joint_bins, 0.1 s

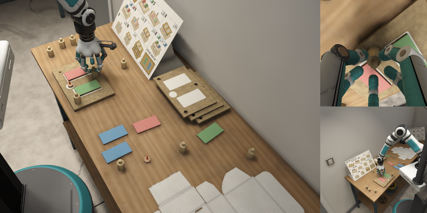R joints -40 38 115 0 26 -159, 416 302 78, 0 0 -100, -94 -33 0, 38, tips 0 -27 147, 26 -8 147, 16 21 146, -16 22 147, -25 -8 146. Torso joints 802. Base. Camera 492 -687 984, 14 62 -77, 98 -18 4

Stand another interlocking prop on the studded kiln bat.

121 125 130 128 130 147 67 128 128 128 128 127 128 128 128 128 128 128 128 128 128 128 128 128 128 128
